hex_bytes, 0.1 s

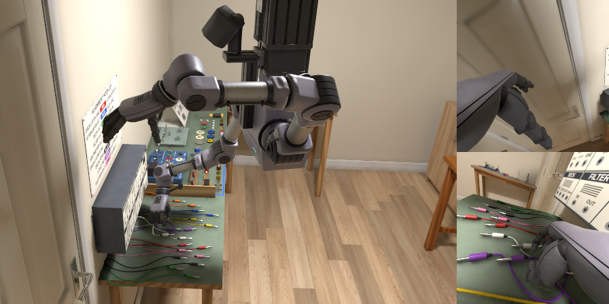R -235 1274 1681, 24 95 -22, -36 -12 -92, 6, tips 15 31 109, 22 61 110, 5 44 74, -11 40 66, -27 38 59. L -213 483 986, -17 98 14, 98 16 8, 96, tips 15 12 123, 26 -105 124, 5 -106 125, -16 -106 122, -40 -102 103. Base. Camera 2103, 2 47 88, 100 -4 0

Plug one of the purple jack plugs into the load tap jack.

80481681F7FC7FE80DEF7800800800800800800800800800800800800800800800800800800800800800000800800800800800800800800800800800800800800800800800800
